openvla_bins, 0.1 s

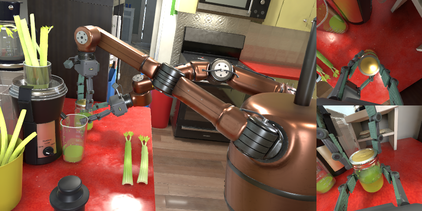R -318 44 1078, -93 33 -14, -28 -42 87, 78. L -310 -20 1049, -15 91 39, -61 -40 68, 72. Camera 569, 15 -91 -39

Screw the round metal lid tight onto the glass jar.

128 128 128 128 128 128 128 128 128 128 128 128 128 117
